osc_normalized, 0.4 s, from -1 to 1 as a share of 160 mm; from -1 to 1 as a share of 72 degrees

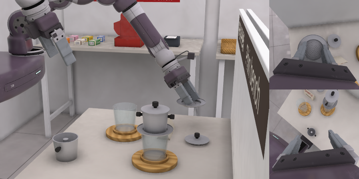R 310 -119 329, 26 34 -90, 73 -69 -5, 94. L 649 262 105, 59 -21 -78, -36 -93 -2, 50. Base. Camera 684 -1040 521, -18 94 -28, 98 19 0

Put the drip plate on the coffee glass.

[0.000, 0.000, 0.000, 0.000, 0.000, 0.000, -1.00, -0.520, -0.124, 0.221, -0.004, 0.001, -0.051, -0.18, 0.000, 0.000, 0.000]
